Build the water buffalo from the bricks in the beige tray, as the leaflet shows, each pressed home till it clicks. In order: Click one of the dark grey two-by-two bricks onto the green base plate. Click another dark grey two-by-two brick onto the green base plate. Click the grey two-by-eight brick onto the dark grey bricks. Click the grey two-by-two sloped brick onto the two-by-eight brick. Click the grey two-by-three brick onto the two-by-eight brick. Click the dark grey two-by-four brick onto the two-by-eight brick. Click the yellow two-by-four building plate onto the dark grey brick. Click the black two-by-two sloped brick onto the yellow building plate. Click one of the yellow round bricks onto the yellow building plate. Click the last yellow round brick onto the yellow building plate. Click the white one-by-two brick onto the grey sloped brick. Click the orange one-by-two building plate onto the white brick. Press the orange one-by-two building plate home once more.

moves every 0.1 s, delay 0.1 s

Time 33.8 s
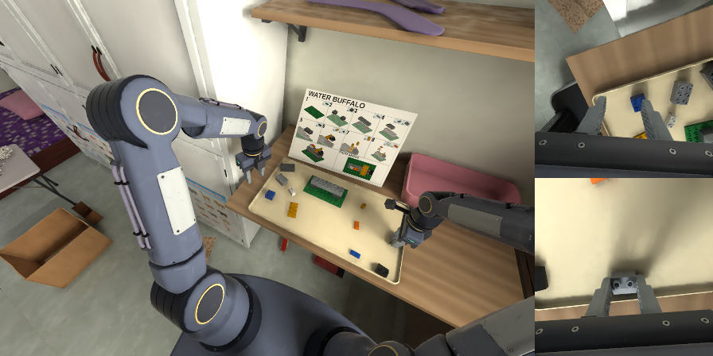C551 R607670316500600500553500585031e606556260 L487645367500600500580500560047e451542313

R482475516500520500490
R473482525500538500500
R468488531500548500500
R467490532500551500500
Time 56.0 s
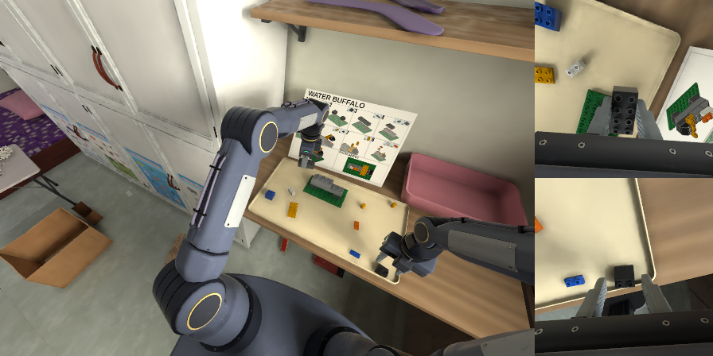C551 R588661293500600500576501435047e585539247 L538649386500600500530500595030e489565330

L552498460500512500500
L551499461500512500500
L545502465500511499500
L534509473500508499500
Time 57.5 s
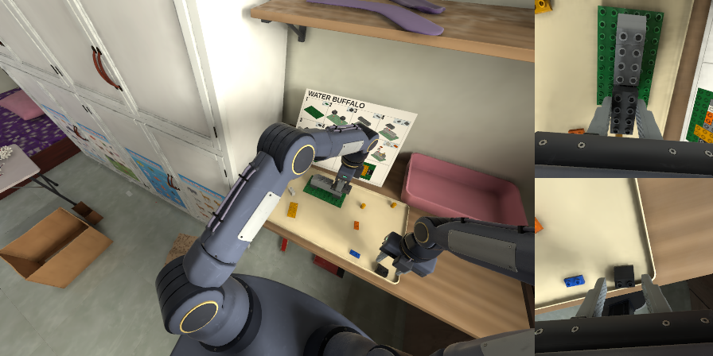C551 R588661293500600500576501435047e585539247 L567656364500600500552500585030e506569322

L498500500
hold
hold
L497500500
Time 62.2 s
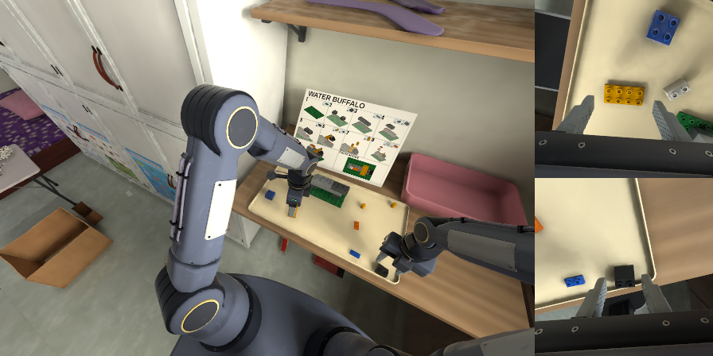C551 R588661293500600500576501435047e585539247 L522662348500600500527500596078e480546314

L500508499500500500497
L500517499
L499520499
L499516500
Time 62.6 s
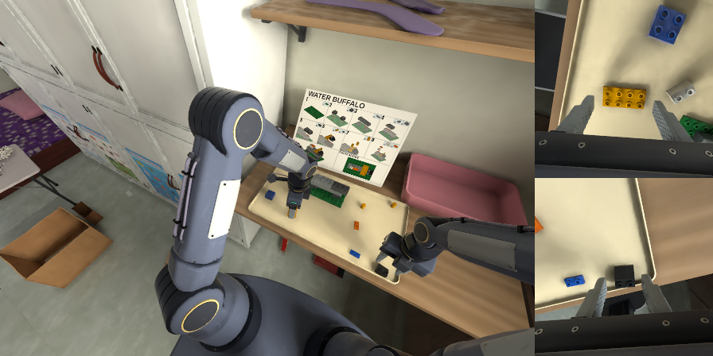C551 R588661293500600500576501435047e585539248 L522667348500600500527500596078e482548315

L499511499501500500497
L499506499
L500502499500500499497
hold
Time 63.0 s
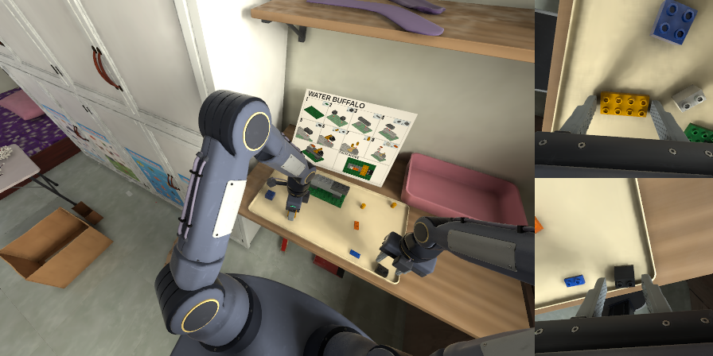C551 R588661293500600500576501435047e585539248 L522671348500600500527500596069e485550317

L499499500500500500500
L499499499500500500497
hold
L500500499500500500497
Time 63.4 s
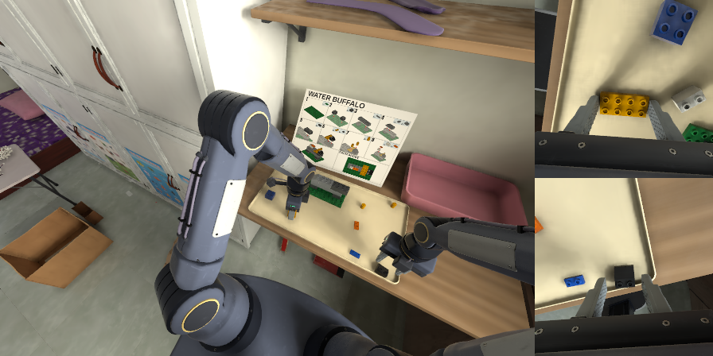C551 R588661293500600500576501435047e585539247 L522671348500600500527500596066e484550318

hold
L500499500500500500497
L499499500
hold
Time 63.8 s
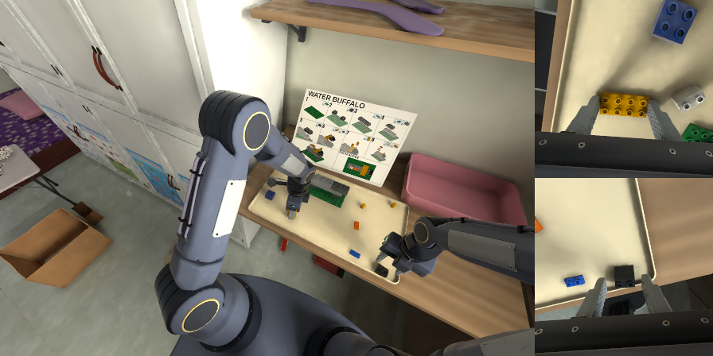C551 R588661293500600500576501435047e585539247 L522671348500600500527500596063e485550318

hold
hold
L501486500500500500490
L505472502500501500490
L523464509501505500490
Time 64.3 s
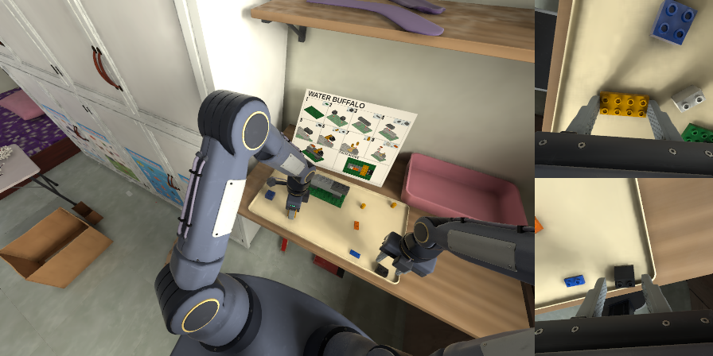C551 R588661293500600500576501435047e585539247 L522669348500600500527500596063e484550317

L541465517500509500500
L554469523500511500500
L558475526500511500500
L559479526500511500500
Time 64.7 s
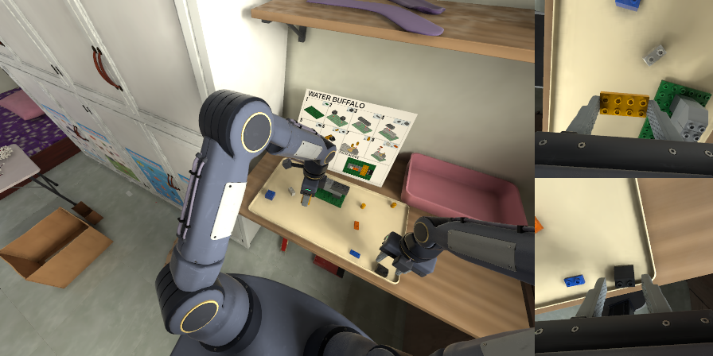C551 R588661294500600500576501435047e585539248 L537655354500600500537500593063e487550316

L557482524500510499500
L547491520501508499500
L531504513501506499500
L515510507
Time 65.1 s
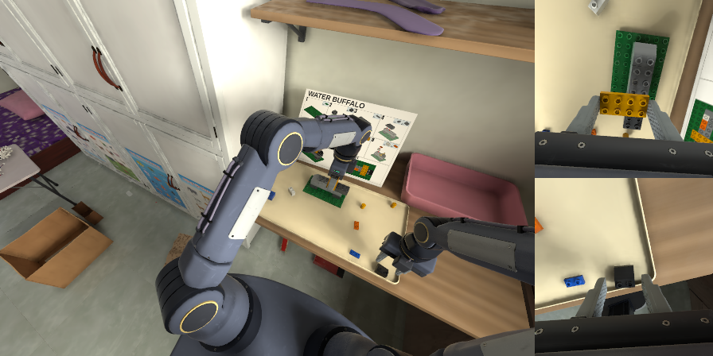C551 R588661293500600500576501435047e585539247 L560648364499600499550501587063e501562320

L504510503
L499506500
L499502499
hold
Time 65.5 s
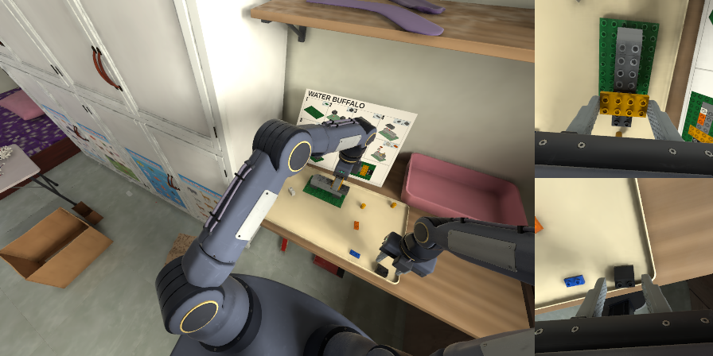C551 R588661293500600500576501435047e585539247 L564652366500600500552500585063e504567322

hold
L499500499
L499501500
L499502500
L499502500
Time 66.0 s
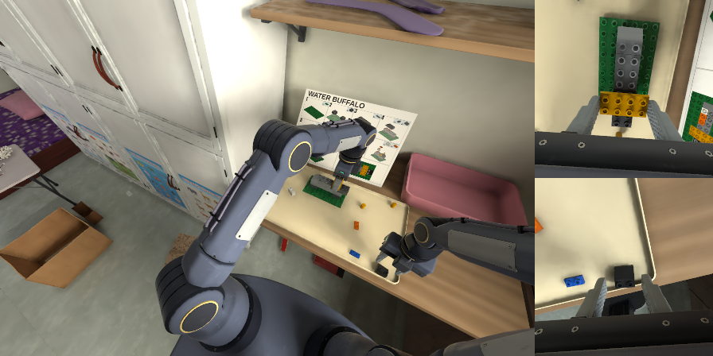C551 R588661293500600500576501435047e585539247 L565653366500600500552500585063e505567322

L499502499
L498503499
L498504499
L499506499
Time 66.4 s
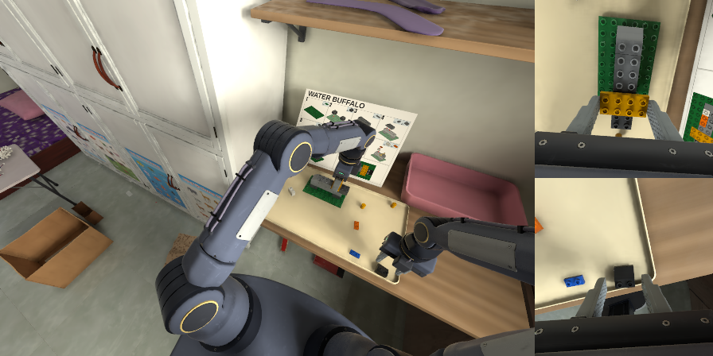C551 R588661293500600500576501435047e585539247 L564654366500600500552500585063e505568322

L499508499
L499510499e500506505
hold
hold
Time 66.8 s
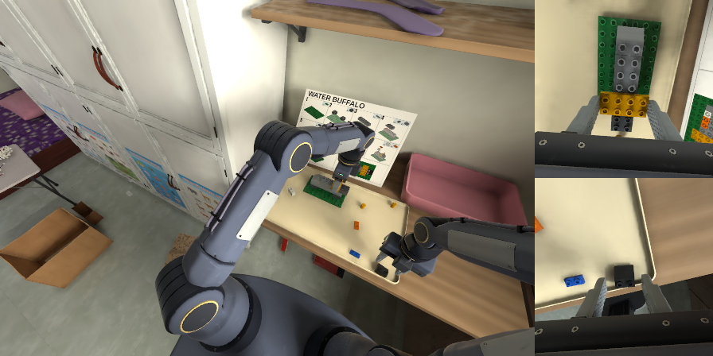C551 R588661294500600500576501435047e585539248 L565655366500600500552500585063e505568323

hold
R500509500500500500490 L499504499
R500518500 L499500499500500500510
R499519499
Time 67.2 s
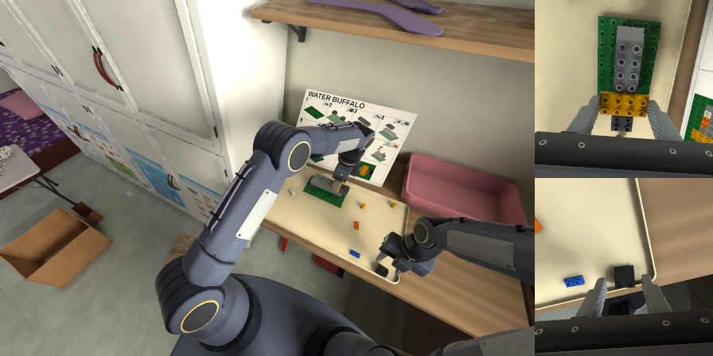C551 R588662294500600501576501435047e586539249 L565655366500600500552500585063e505569323

R499514499
R499509499
R499506499 L499499500
hold
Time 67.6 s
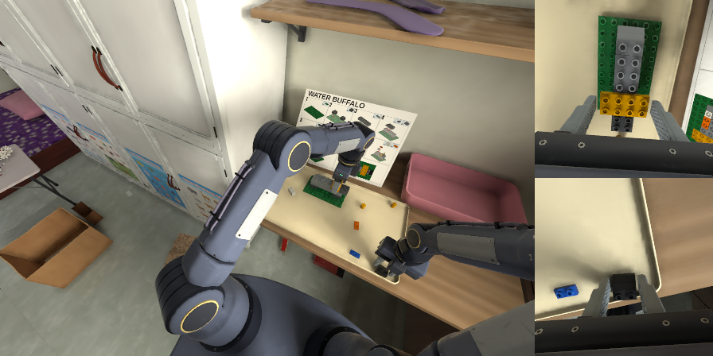C551 R588669293499600500576501435037e587542256 L564655366500600500552500585073e504568323

hold
hold
hold
R499500500500500499497
hold
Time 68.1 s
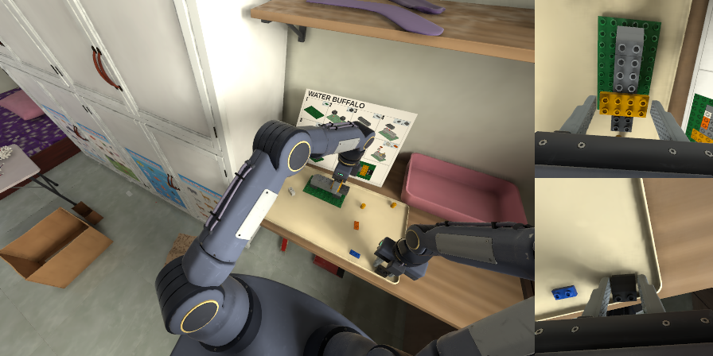C551 R588670293499600500576501435037e587542256 L564655366500600500552500585073e504568323

hold
R499499499
R499499499500500500497
hold
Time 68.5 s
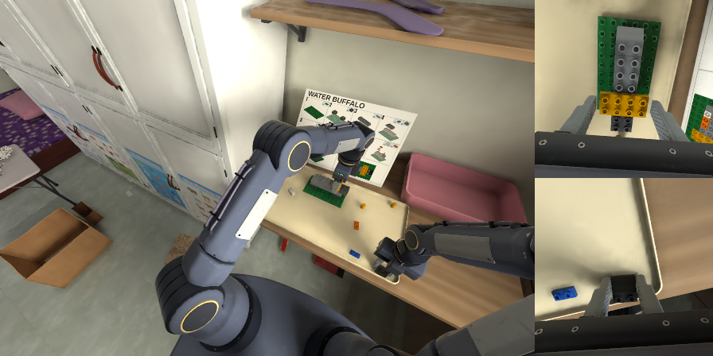C551 R588670293500600500576500435034e586542257 L564655366500600500552500585073e504568323

R499499500500500500497
hold
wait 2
R498489502500500500490 L495486499
R497478507500502500490 L487475500500502500500
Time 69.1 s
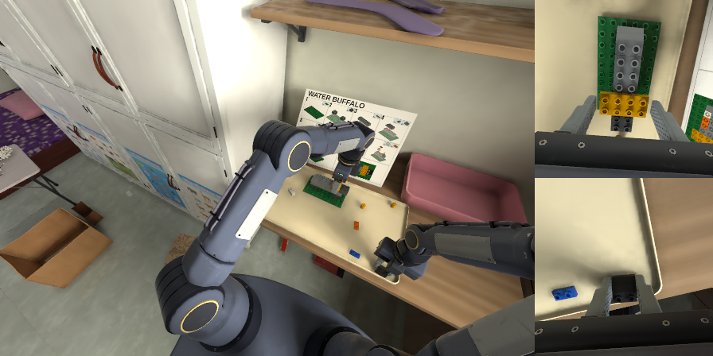C551 R588670293500600500576500435031e587542257 L564655366500600500552500585073e504568323

R493473524500514500490 L465474501500510500500
R489476543500527500500 L442484502500518500460
R486481556500534500500 L430491503500522500460
R485484559500537500500 L428495503499523500460
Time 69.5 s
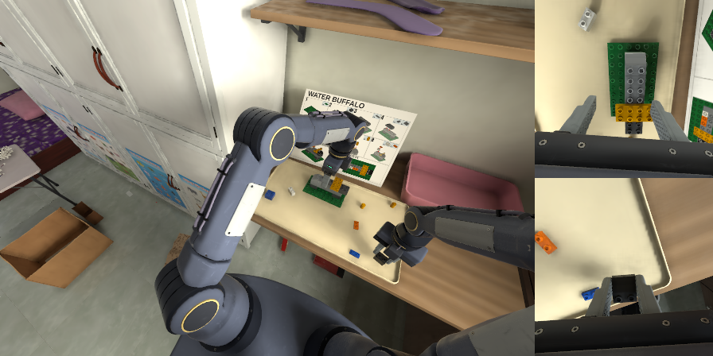C551 R586661303500600500562500422031e583540256 L551647367500600501563499578073e493558322

R486486557500537500500 L430496502499523501500
R486486557501537500500e484512534 L432497502500522501472
R486486557501538500500 L440497501500519500500
R486486558501538500500 L452498501500514500500
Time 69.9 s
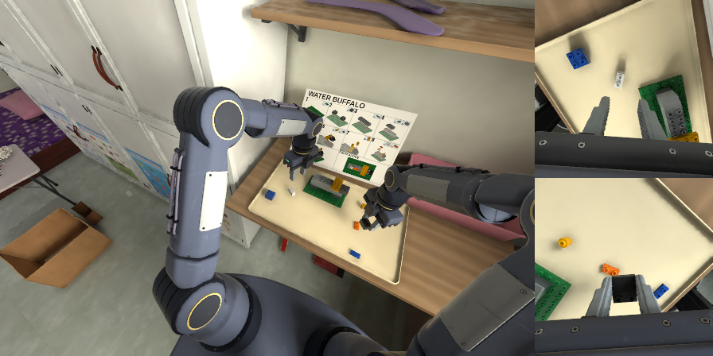C551 R581655328500600499513499401031e576543270 L522645368500600500585500553033e472549320

R487487557501536500500 L468500501500508501500
R488489554501534500500 L481502500
R490494543501526500500 L492502499
R493499528501516500500 L498500499
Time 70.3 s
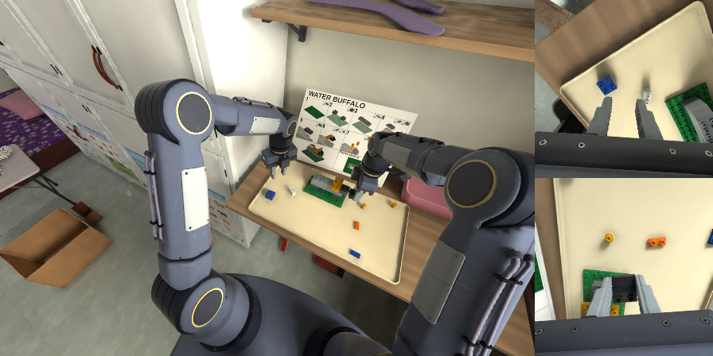C551 R575649352500600500461500408031e568551284 L508645369500600500591500541031e462546319

R497504515501507500500
R499506505
R500505500
R500502499500500500500
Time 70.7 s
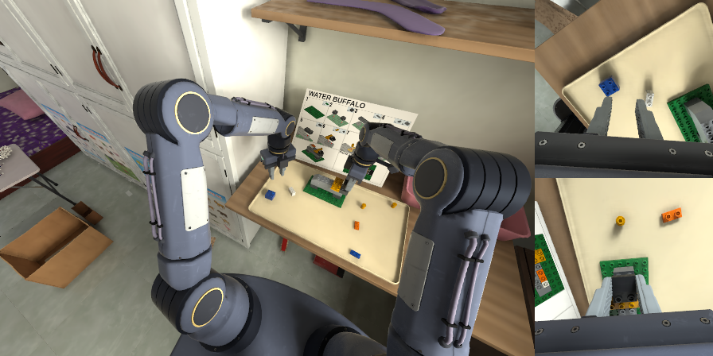C551 R573650360500600500448500415031e565556290 L507645369500600500591500541031e462546318

hold
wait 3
R500499498
R501499498
hold
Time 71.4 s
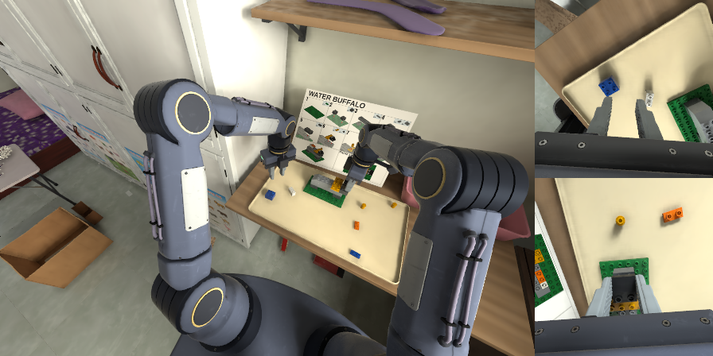C551 R573651360500600500448500415031e565556291 L507645369500600500591500541031e462546318

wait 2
R499500499
R498502500
R498503500
R499503500
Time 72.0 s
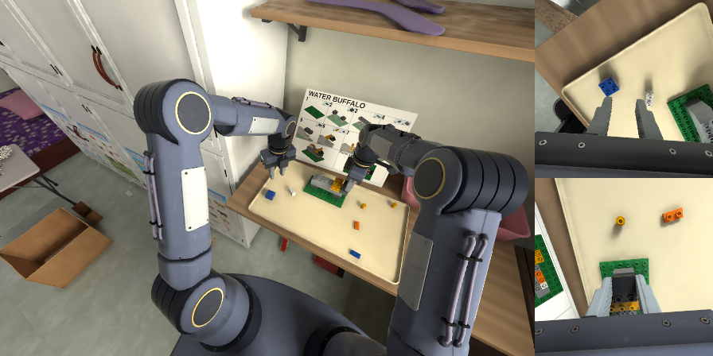C551 R573652360500600500448500415031e565556291 L507645369500600500591500541031e462546319

R500502499
R500502499
R500504499
R500507499
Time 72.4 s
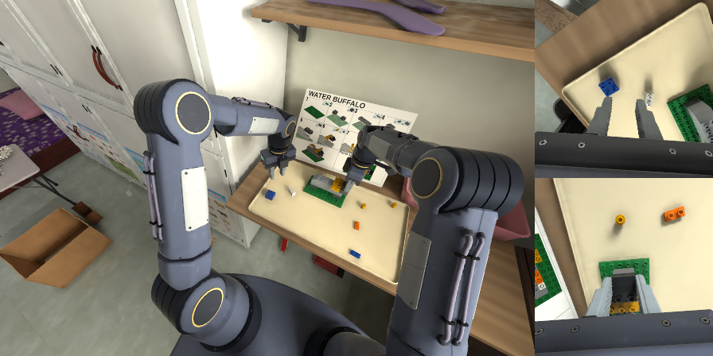C551 R573653360500600500448500415031e565557291 L507645369500600500591500541031e462546318

R500508499
R500509499
R500507499
hold
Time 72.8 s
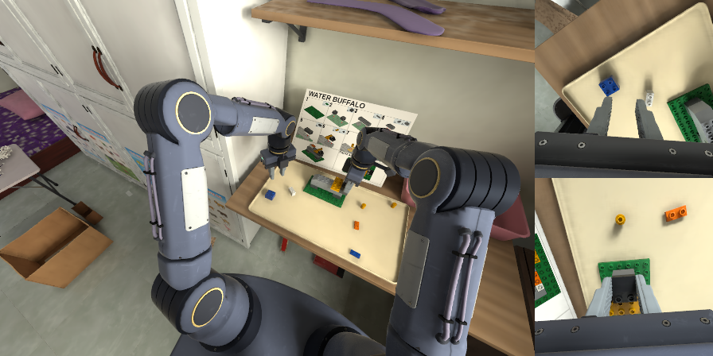C551 R573654361500600500448500415031e565557293 L507645369500600500591500541031e462546319

hold
R500503498
R500500498500500500510
hold
R500499498
hold
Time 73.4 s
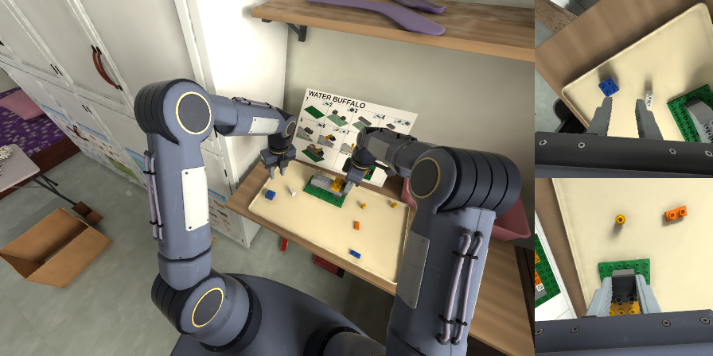C551 R573654360500600500448500415033e564557292 L507645369500600500591500541031e462546319

hold
hold
R504488499
R510479497500497500500
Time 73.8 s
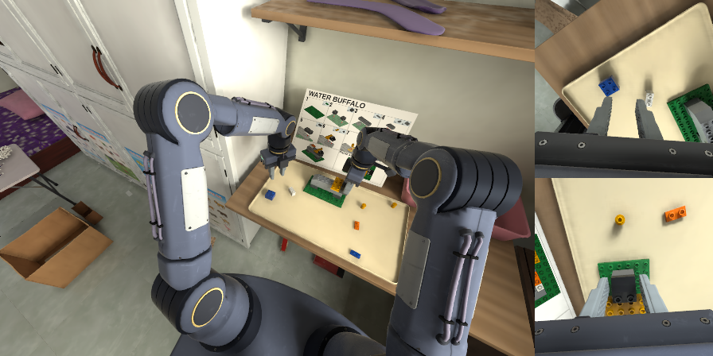C551 R573654360500600500448500415041e565557292 L507645369500600500591500541031e462546318

R528485493500480500500
R546499489500461500490
R556511488500451500500
R556514488500450500500
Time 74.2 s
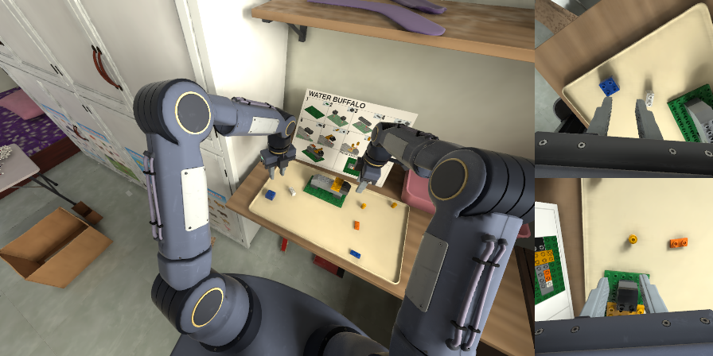C551 R584649358500600500474500403041e572556288 L507645369500600500591500541031e462546319

R555516488500449500500
R554516488500449500500
R546515489500458500500
R538512491500469500500
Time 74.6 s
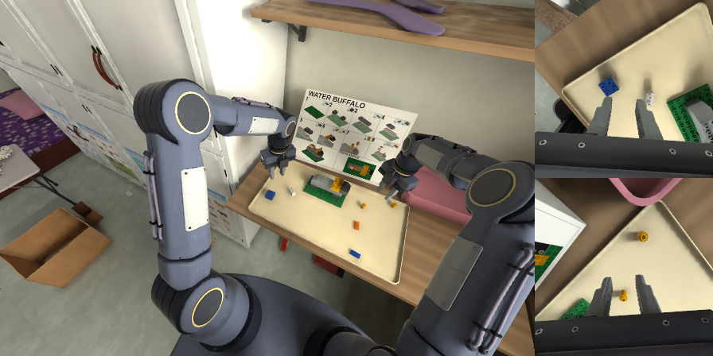C551 R607656353500600500545500410031e588561286 L507645369500600500591500541031e462546319

R525509494501482499500
R514506496
R505503497
hold
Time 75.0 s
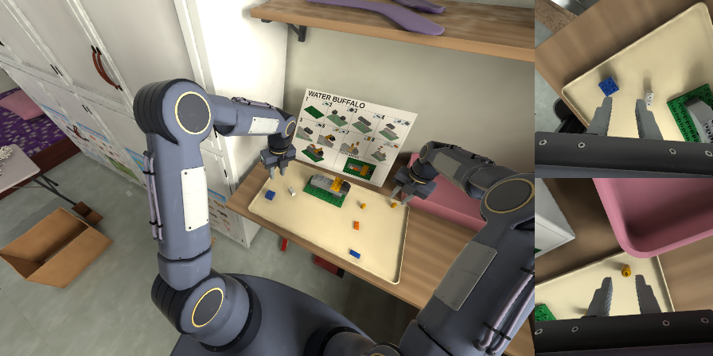C551 R619660350500600500569500428031e595565284 L507645369500600500591500541031e461546318

R499500500
hold
R500501499500500500497
R500508499
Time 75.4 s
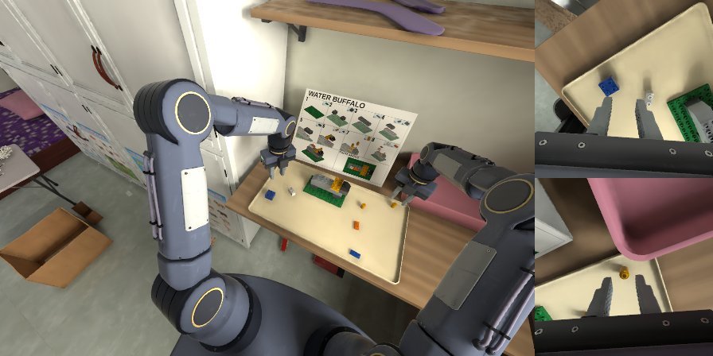C551 R619661350500600500569500428031e595566284 L507645369500600500591500541031e462546318

R500517499
R500519499
R500515499
R500510499500500500497
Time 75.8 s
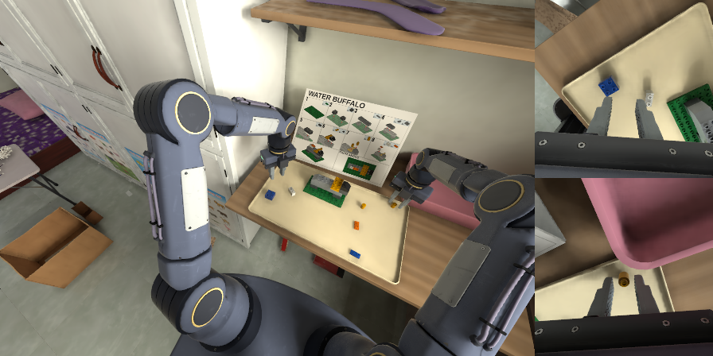C551 R619667350500600500569500428028e596568286 L507645369500600500591500541031e461546318

R500506499
R500502499500500500497
hold
R499499499500500500497
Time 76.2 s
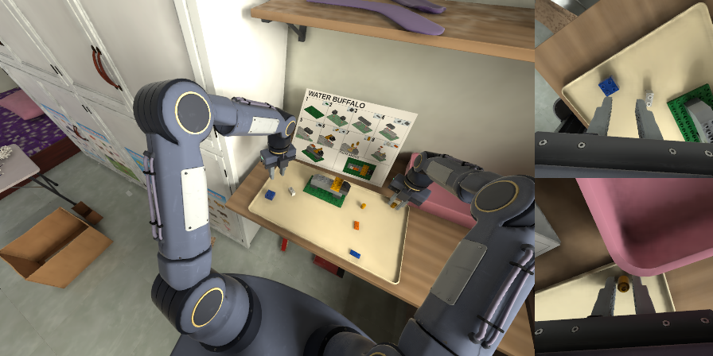C551 R620670350500600500569500428022e597570287 L507645369500600500591500541031e461546318

hold
R499499500500500500497
hold
R499499499500500500497
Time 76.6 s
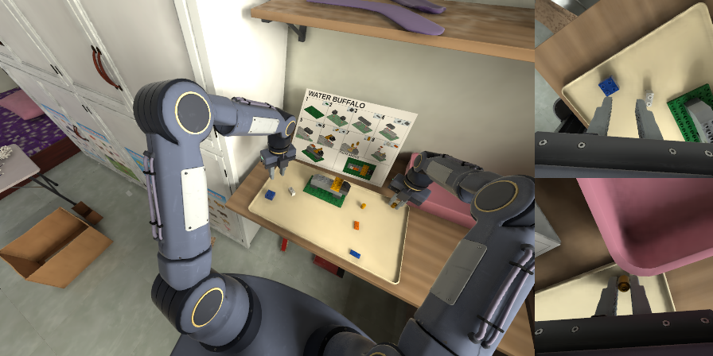C551 R620670350500600500569500428016e597570287 L507645369500600500591500541031e462546318

hold
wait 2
R497487500501500500492
R491475503501499500492
R474468509500490500493
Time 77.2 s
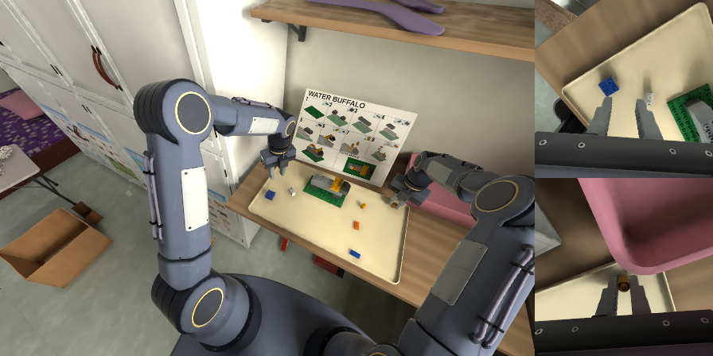C551 R619668350500600500569500428015e596569286 L507645369500600500591500541031e461546318

R458468516500481500500
R446469520500476500500
R443472521500475500500e481494508
R443474521500474500500e481498510
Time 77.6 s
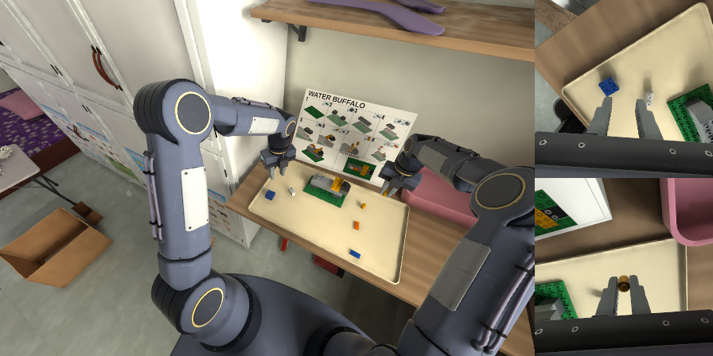C551 R604655357500600501583501445014e590563286 L507645369500600500591500541031e462546319

R443474521500474500500e478500513
R442477521500475500500e476503515
R447483520500477500500
R461499514500482500500
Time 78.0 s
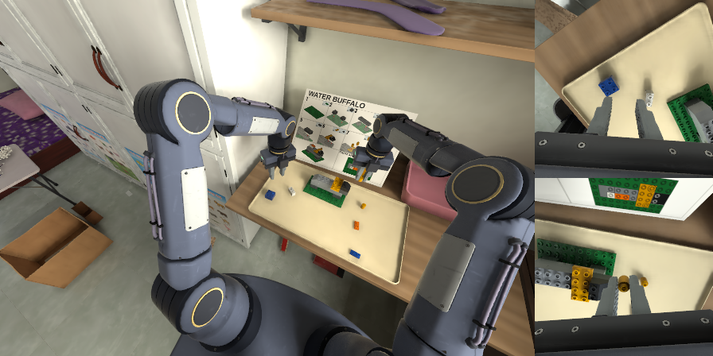C551 R581645366500600500598500479014e581562291 L507645369500600500591500541031e462546319

R477513508500488500500
R492517502500494500500
R498513500
hold
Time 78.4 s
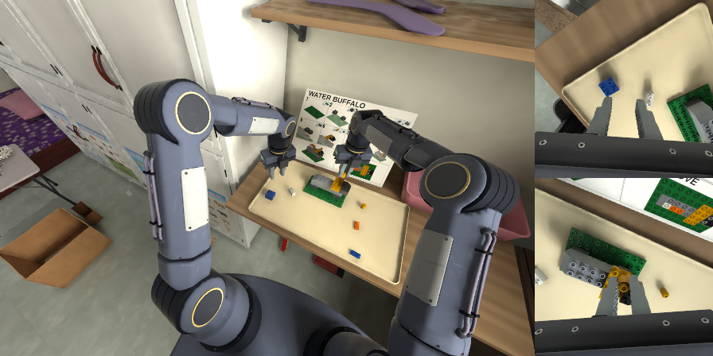C551 R569648371500600500600500498014e576566296 L507645369500600500591500541031e462546318

R500502498
hold
hold
R501500497
